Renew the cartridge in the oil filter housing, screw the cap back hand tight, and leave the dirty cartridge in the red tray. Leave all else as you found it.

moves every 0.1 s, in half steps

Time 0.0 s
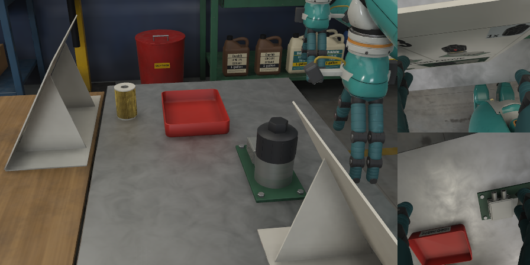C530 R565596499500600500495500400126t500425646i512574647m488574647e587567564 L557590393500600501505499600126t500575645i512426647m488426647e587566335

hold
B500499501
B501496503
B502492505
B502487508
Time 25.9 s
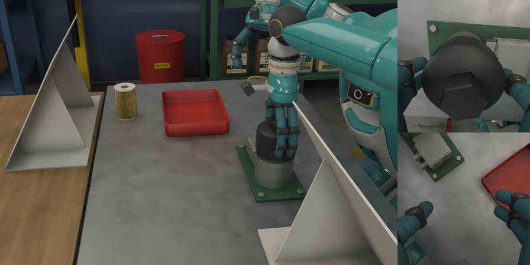C530 R535600510485594469410500544077t500452645i512547646m488547646e532558601 L541618450500600500497500600088t500553645i512448646m488448646e591567397

L500500500499612498500
L500500500501614497500e497508499
L500500500501616497500
L500500500500614500500
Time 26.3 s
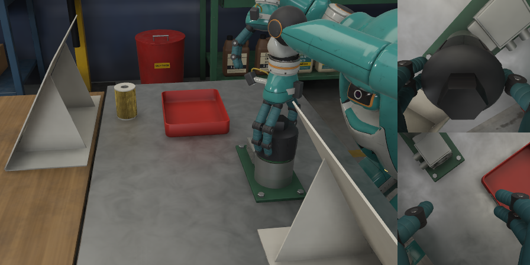C530 R535601510485594469410500544077t500452645i512547646m488547646e532558601 L541618450500600500573500569088t500553645i512448646m488448646e590570397

L500500500500612500500
L500500500499612498500e496508500
L498500501501614497500
L500500500502614499500
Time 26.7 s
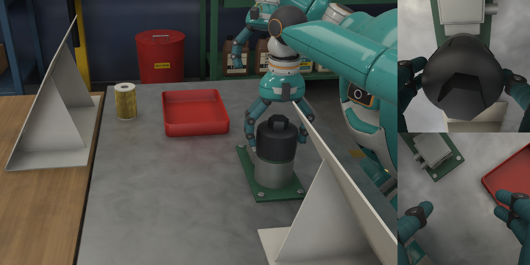C530 R535600510485594469410500544077t500452645i512547646m488547646e532558601 L540618450500600500600500492088t500553645i512448646m488448646e589573397

L500502500500606500500
L500500500500568500500
hold
hold
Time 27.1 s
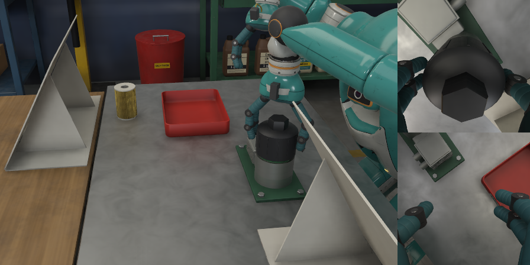C530 R535601510485594469410500544077t500452645i512547646m488547646e532558601 L540618450500600500583500444088t500553645i512448646m488448646e589575396

hold
Lt500491500i500509500m500509500
Lt500496500i500503500m500503500
Lt500485500i500511501m500511501
Lt500503500i500505500m500505500
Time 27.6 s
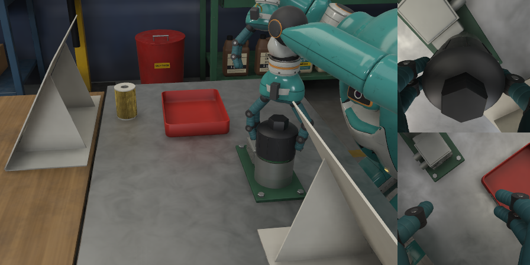C530 R535601510485594469410500544077t500452645i512547646m488547646e532558601 L541618450500600500583500445079t500549645i512453647m488452647e589575396

L500500500500488500500i500501500m500501500e504490500
L500498500500466500500t500490500i500509500m500510500
L500496500498436501500t500474497i500519498m500520498
L501496497498408501500t500465494i500527496m500527496
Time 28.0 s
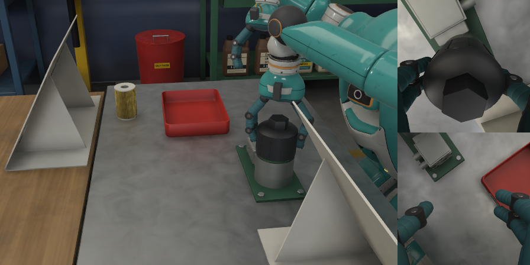C530 R535601510485594469410500544077t500452645i512547646m488547646e532558601 L540618450500600500594500467076t500548646i512455647m488454647e589573397

L501496497500392500500m500527496
L501494497501388502500t500465493i500529495m500530495e509482500
L501494497499386503500t500466493
L501494497498384501500
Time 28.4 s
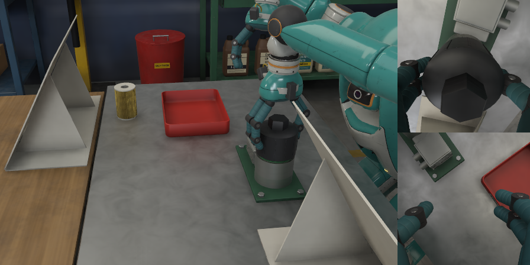C530 R535601510485594469410500544077t500452645i512547646m488547646e532558601 L540618450500600500589500545075t500547645i512455647m488454647e590571397

L501494497500386500500
L503494496501386502500e508480502
L503494498499386503500
L503494498498386501500
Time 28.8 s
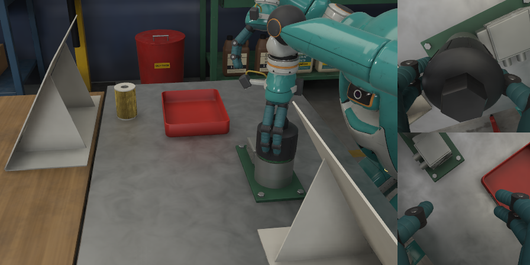C530 R535601510485594469410500544077t500452645i512547646m488547646e532558601 L540618450500600500525500597075t500547645i512455647m488454647e591568397

L503494498498386501500
L504494500498386501500e506480503
L504492500499386503500
L504492500498386501500
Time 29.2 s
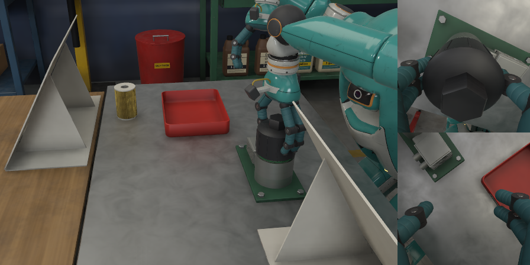C530 R535601510485594469410500544077t500452645i512547646m488547646e532558601 L540618450500600500445500583075t500547645i512456647m488455647e592565398

L504494500500386500500
L504494503500386500500
L504492503498386501500e506478506
L504492503498386501500
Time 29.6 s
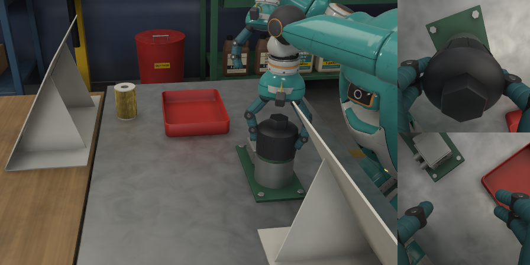C530 R535601510485594469410500544077t500452645i512547646m488547646e532558601 L540618450500600500401500515075t500547645i512456647m488455647e593563398

L501492502499386503500
L501492502501388502500
L501492502501386502500e504482507
L501492502499386503500e506480506
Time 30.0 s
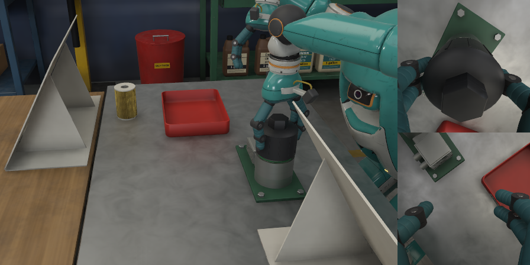C530 R535601510485594469410500544077t500452645i512547646m488547646e532558601 L541618450501600501423501436075t500547645i512456647m488455647e594560399

L501492502499386503500e506482506
L498492501499386503500e504482507
L498492501498386501500
L497492499498386501500
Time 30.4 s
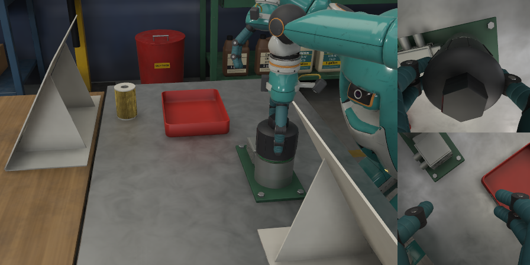C530 R535600510485594469410500544077t500452645i512547646m488547646e532558601 L541618450501600501496501400075t500547645i512456647m488455647e595557400

L499492498499412503500
L499494498497456502500
L502500499497488499500
hold
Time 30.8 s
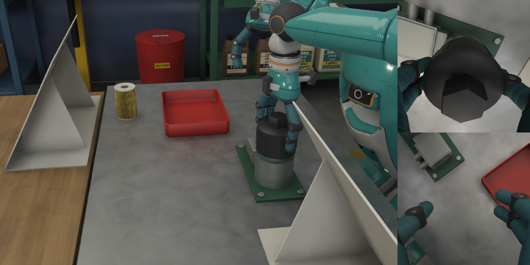C530 R535601510485594469410500544077t500452645i512547646m488547646e532558601 L541617450500600500536500407075t500547645i512456647m488455647e595556400

hold
L500484500
R501500497 L500466500500500500500
R504500482 L500450500
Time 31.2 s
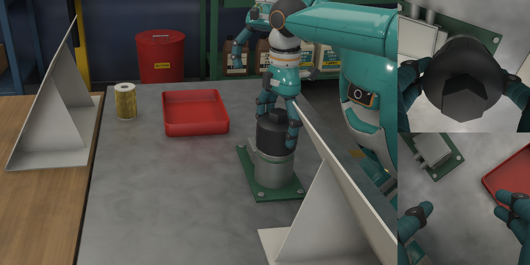C530 R535601510485594469410500544077t500452645i512547646m488547646e532558601 L541613450500600500536500407075t500547645i512456647m488455647e595555401

R505502460 L499440498
R508502429500502500500e485486428 L488436491e503476514
R511504405e486482405 L475446480
R512504390 L452466463
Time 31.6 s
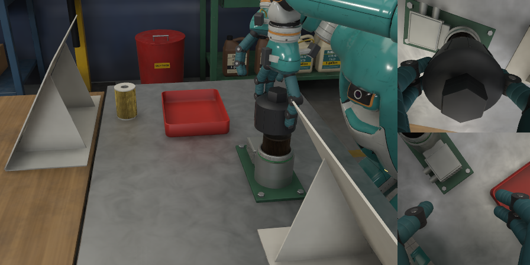C530 R537601496485594470410500544077t500452645i512547646m488547646e529555586 L538601448500600500536500407075t500547645i512456647m488455647e596551403

R513504387 L431486447
R514506385 L419496437
R512506386 L419496437
R512504390e519496395 L419496437
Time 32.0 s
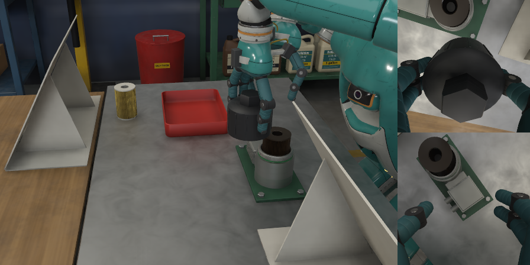C530 R540602471486594470410500544077t500452645i512547646m488547646e529555561 L522599435501600501536500407075t500547645i512456647m488455647e589553407

R512502399e525496406 L420496439
R509502422 L425496443
R506502446 L430498448
R503500473 L445498460
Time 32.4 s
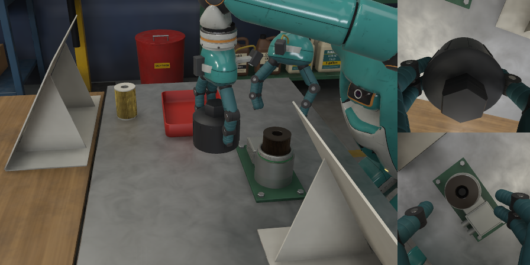C530 R542603454485594470410500544077t500452645i512547646m488547646e534555544 L506598423500600501536501407075t500547645i512456647m488455647e578556415

L465498474
R500500500 L483498486
hold
hold
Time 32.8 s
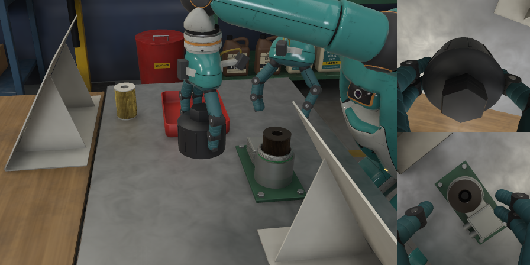C530 R542603453485594470410500544077t500452645i512547646m488547646e534555544 L501598419500600500536500407075t500547645i512456647m488455647e573558420

hold
R497518495
R494536490
R494552490
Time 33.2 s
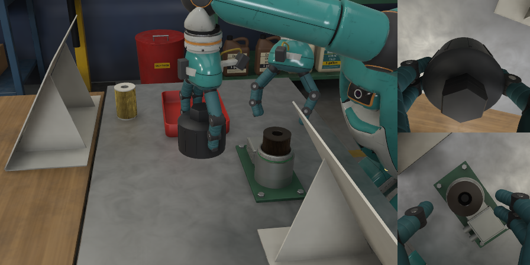C530 R542607452485594470410500544077t500452645i512547646m488547646e534557543 L501598419500600500536500407075t500547645i512456647m488455647e573558420

R495558496
R497556499
R500544500e495514498
R502526499
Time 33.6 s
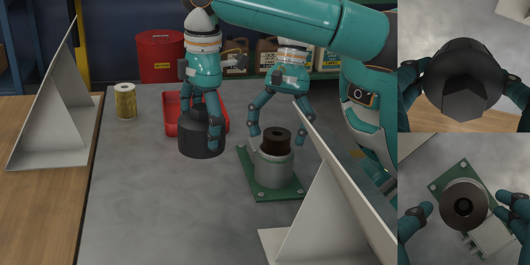C530 R541618451485594470410500544077t500452645i512547646m488547646e532562542 L501598419500600500536500407075t500547645i512456647m488455647e573558420

hold
hold
hold
Rt500509500i500491500m500491500
Rt500513500i500488500m500488500
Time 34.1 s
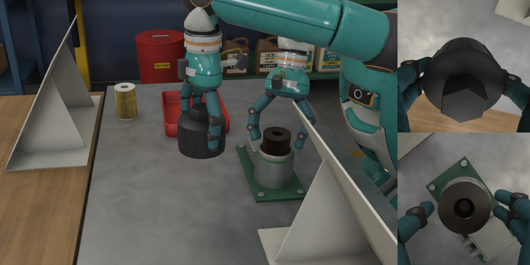C530 R541619451485594469410500544070t500456645i512543646m488543646e532562542 L501598419500600500536500407075t500547645i512456647m488455647e573558420

Rt500513500i500488500m500488500
Rt500507500
Rt500508499i500494499m500494499
Rt500519496i500486498m500485498
Rt500530490i500477494m500477494
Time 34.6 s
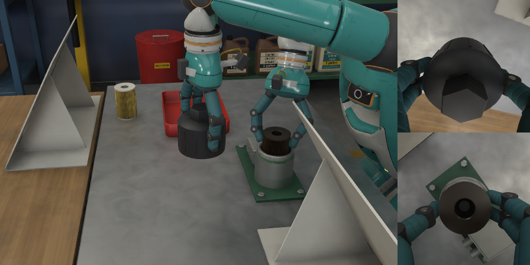C530 R541619451485594469410500544050t500467645i512533646m488534646e532562542 L501598419500600500536500407075t500547645i512456647m488455647e573558420

Rt500531489i500476494m500475494
R498490501t500532488i500475493m500474493
R499472503t500531489
R501450502t500530490i500476494m500475494
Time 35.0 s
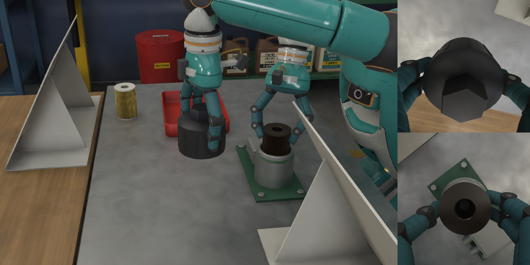C530 R541616451485594469410501544048t500467645i512532646m488533646e532562542 L501598419500600500536500407075t500547645i512456647m488455647e573558420

R501432502t500529490i500477494m500476494
R500422500i500478494
R500418500t500528491i500478495m500477494
R491430517e512466516
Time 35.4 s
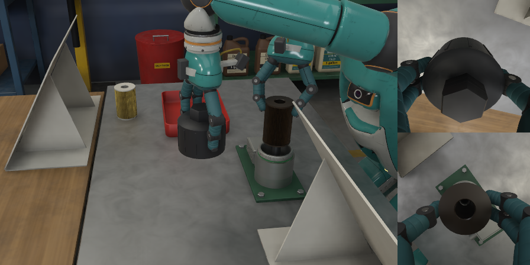C530 R541599451485594469410501544049t500467645i512533646m488533646e535555542 L501598419500600500536500407075t500547645i512456647m488455647e573558420

R476450543t500527491i500479495
R459472571
R450496587
R446508596
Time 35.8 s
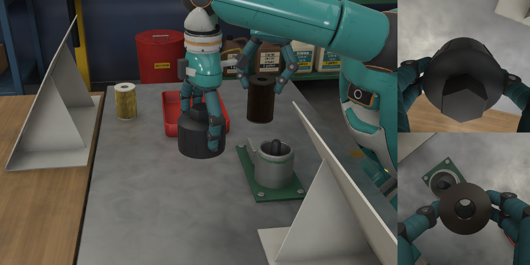C530 R532595467485594469410500544049t500467645i512533646m488533646e531553555 L501598419500600500536500407075t500547645i512456647m488455647e573558420

R446512596e477514598
R445512595e486512597
R445512595
R446512596
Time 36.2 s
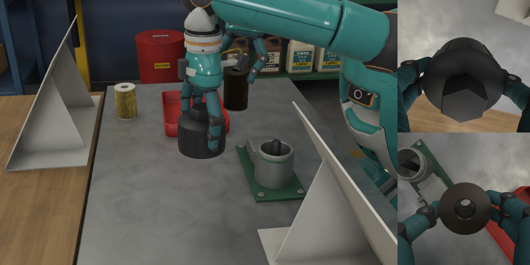C530 R520598488485594469410500544049t500467645i512533646m488533646e527557577 L501598419500600500536500407075t500547645i512456647m488455647e573558420

R446512596
R445512595
R446514592e514520586
R449522588e517520580
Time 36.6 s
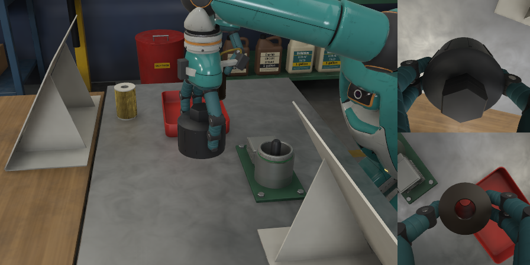C530 R508601508485594469410500544049t500467645i512533646m488533646e529562596 L501598419500600500536500407075t500547645i512456647m488455647e573558420

R453530584e519520572
R456538577
R460544568501500502500
R468542557
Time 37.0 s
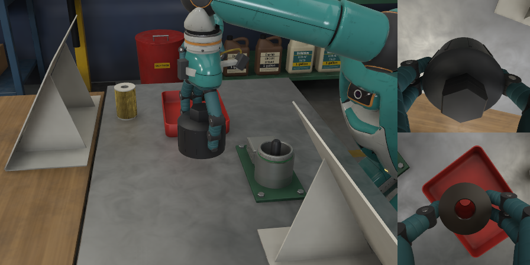C530 R499609524485594470410500544049t500467645i512533646m488533646e533567610 L501598419500600500536500407075t500547645i512456647m488455647e573558420

R476534543
R485520527
hold
hold
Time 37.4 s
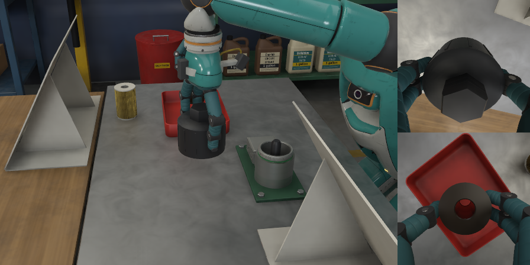C530 R497613528485594470410500544049t500467645i512533646m488533646e534570615 L501598419500600500536500407075t500547645i512456647m488455647e573558420

hold
R500516500
R500536500
R500550500
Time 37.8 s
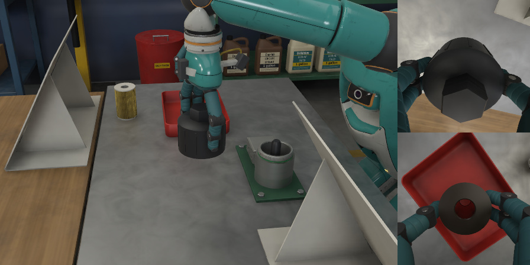C530 R497618528485594470410500544049t500467645i512533646m488533646e534571615 L501598419500600500536500407075t500547645i512456647m488455647e573558420

R500550500
R500542500
R500530500
R500516500
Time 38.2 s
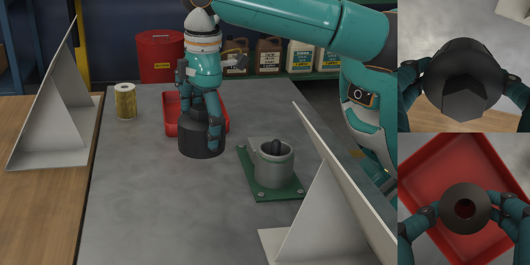C530 R497626528485594469410500544049t500467645i512533646m488533646e534574616 L501598419500600500536500407075t500547645i512456647m488455647e573558420

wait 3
Rt500514497i500489498m500489498
Rt500501500i500499500m500499500
Rt500499500i500501500m500501500
R500504500500498500500t500497500i500503500m500502500
Rt500497500i500504500m500503500
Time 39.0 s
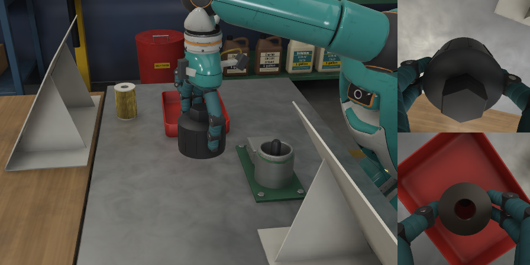C530 R497626528485594469410500544054t500464645i512535646m488536646e534575616 L501598419500600500536500407075t500547645i512456647m488455647e573558420

R500500500t500492500i500508500m500508500
R500484500t500487500i500512500m500513500
R500466500500502500500t500489500m500510500
R498444501i500506500m500505500e504476495
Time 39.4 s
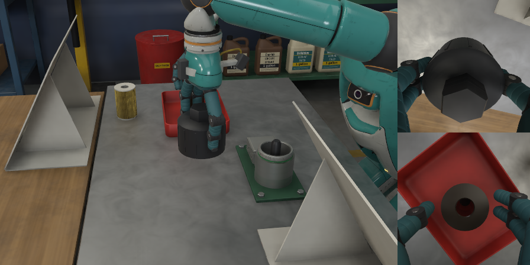C530 R497622528485594469410500544076t500453645i512546647m488547646e534574616 L501598419500600500536500407075t500547645i512456647m488455647e573558420

R492430502499504498500e504468491
R468438504501514497500e496476481
R443460504502526499500
R428480506502532499500
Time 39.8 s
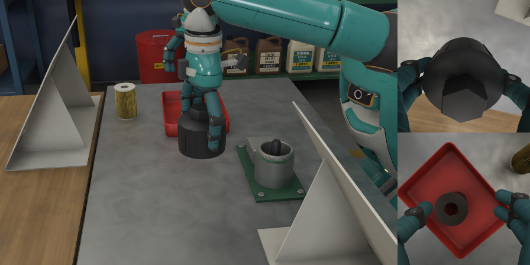C530 R488610529482594472417500556078t500452645i512547647m488547646e533569612 L501598419500600500536500407075t500547645i512456647m488455647e573558420

R424492508502534499500
R423498509502534499500
R423498506501534502500
R424498508501534502500
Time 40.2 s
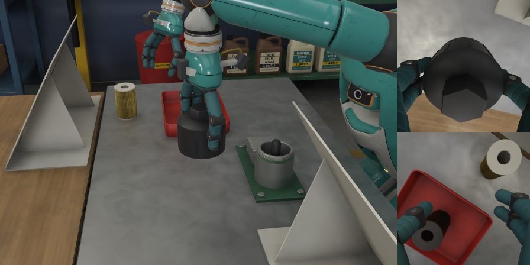C530 R471610531476595478433500574078t500452645i512547647m488547646e529569604 L501598419500600500536500407075t500547645i512456647m488455647e573558420

R424498508501532502500
R424498508499532503500e485498456
R428498506497532504500e486496455
R441498505497528504500e490496462
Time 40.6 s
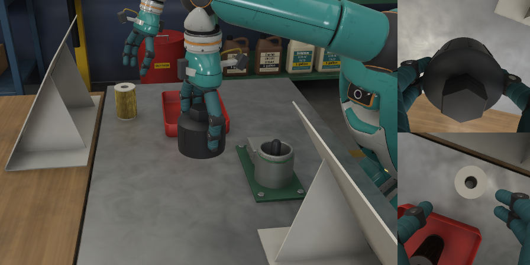C530 R456609533471594484453501588078t500452645i512547647m488547646e526569595 L501598419500600500536500407075t500547645i512456647m488455647e573558420

R456500504499520503500
R476498502
R492500502501504502500
hold
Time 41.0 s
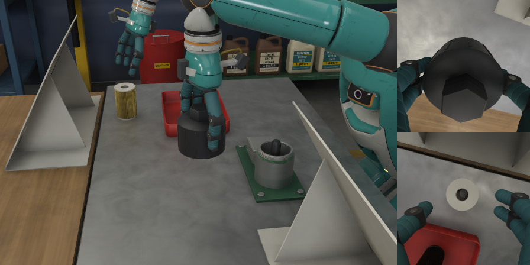C530 R451609533469594486459500591078t500452645i512547647m488547646e524569590 L501598419500600500536500407075t500547645i512456647m488455647e573558420

hold
R496512497
R492524493
R490540490
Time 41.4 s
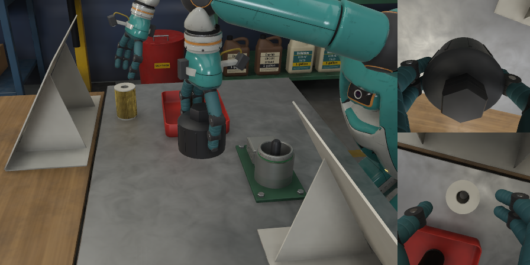C530 R450613532469594486459500591078t500452645i512547647m488547646e524570589 L501598419500600500536500407075t500547645i512456647m488455647e573558420

R489550492
R493552495
R496548497
R500540500
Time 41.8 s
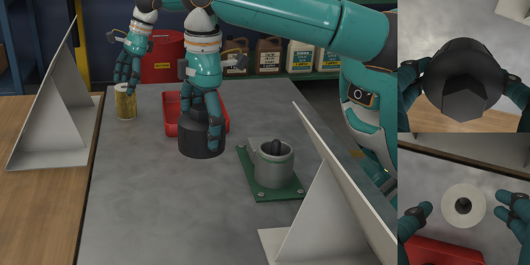C530 R449623531469594486459500591078t500452645i512547647m488547646e523575589 L501598419500600500536500407075t500547645i512456647m488455647e573558420

R501532502
R500518500
R500506500
hold
hold
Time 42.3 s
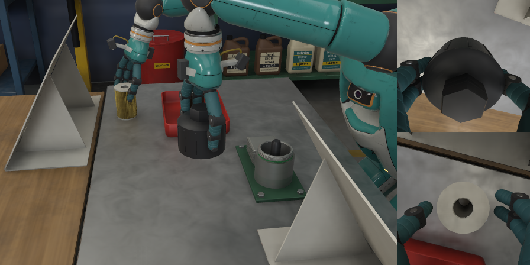C530 R449627531469594486459500591078t500452645i512547647m488547646e522577590 L501598419500600500536500407075t500547645i512456647m488455647e573558420

Rt500505500i500496500m500496500
Rt500513500i500488500m500488500
Ri500488500m500488500
Rt500512500i500488500m500488500
Rt500503500i500497500m500497500
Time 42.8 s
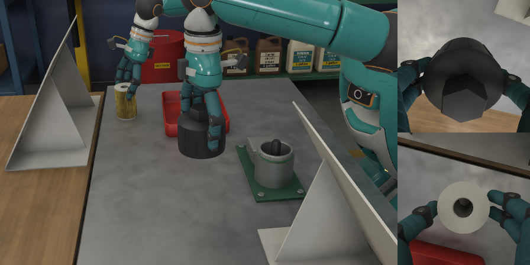C530 R449627531469594486459500591055t500464645i512536647m488536647e522577590 L501598419500600500536500407075t500547645i512456647m488455647e573558420

Rt500513498i500490499m500490499
Rt500525493i500481496m500482496
Rt500532489i500475493m500475493
R500496500
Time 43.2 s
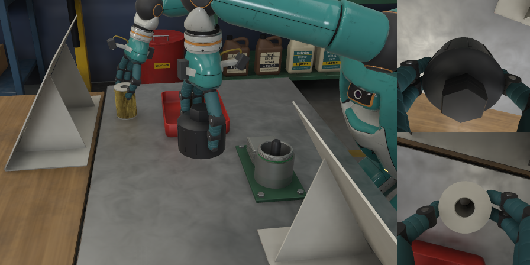C530 R449627531469594486459500591049t500467645i512534647m488533646e522577590 L501598419500600500536500407075t500547645i512456647m488455647e573558420

R500482500t500531489i500474493m500474493
R502462499t500529490i500475493m500476493
R506436494500498500500t500528491i500476494m500476494e505466488
R513416490500496500500m500477494
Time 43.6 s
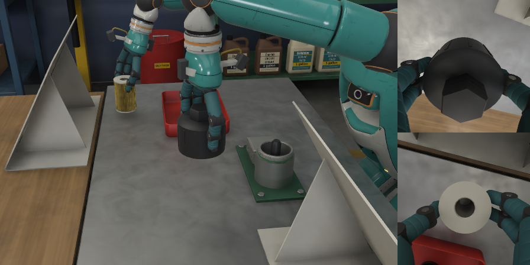C530 R449619531469594486458500591048t500468645i512533646m488533646e523574589 L501598419500600500536500407075t500547645i512456647m488455647e573558420

R520402482500496500500t500527491i500477494
R529406474502494499500m500478494
R548426459502490499500
R566448445502486499500
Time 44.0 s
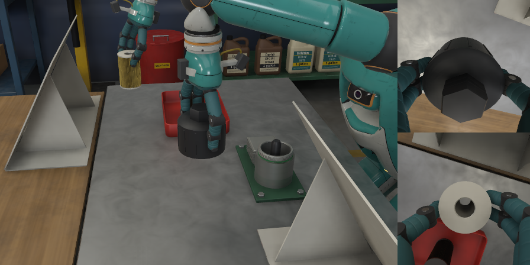C530 R456600525470594485454500589049t500468645i512533646m488533646e525565585 L501598419500600500536500407075t500547645i512456647m488455647e573558420

R576474435501484497500e508478493
R581490427499482498500e505482493
R583498426499482498500t500526492m500478495
R584500428501482497500
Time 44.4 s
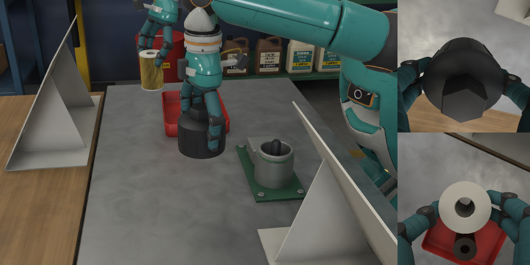C530 R473597511473594481443500582049t500467645i512533646m488533646e526562584 L501598419500600500536500407075t500547645i512456647m488455647e573558420

R584500428502482499500
R584500428500482500500
R584498428499482498500i500478495e504484466
R583498426499482498500
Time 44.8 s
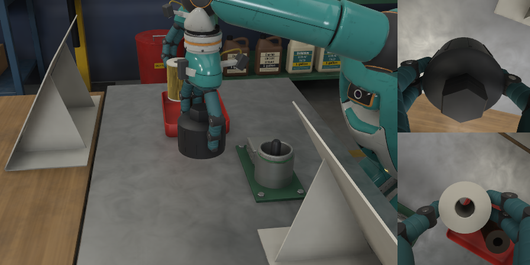C530 R491596495476595478433500574049t500467645i512533646m488533646e526560577 L501598419500600500536500407075t500547645i512456647m488455647e573558420

R583500426500482500500
R584500428500482500500
R584498428499482498500
R584498428499482498500
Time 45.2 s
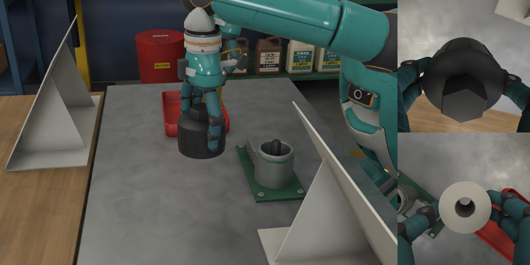C530 R509596479479595475424500565049t500467645i512533647m488533646e527558567 L501598419500600500536500407075t500547645i512456647m488455647e573558420

R584500428500482500500e513490442
R584500428498482501500e517488440
R578500431498482501500e520488441
R572500437498484501500
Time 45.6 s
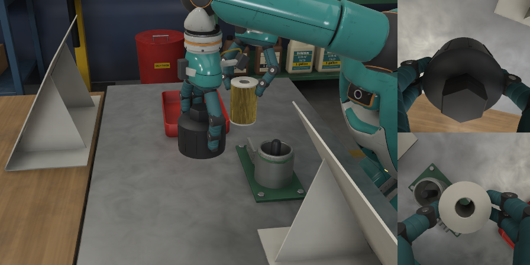C530 R526596464482594472416500554049t500467645i512533647m488533646e531555554 L501598419500600500536500407075t500547645i512456647m488455647e573558420

R565504443498486501500
R557506450497488499500
R545504461497490499500
R535504472498492501500
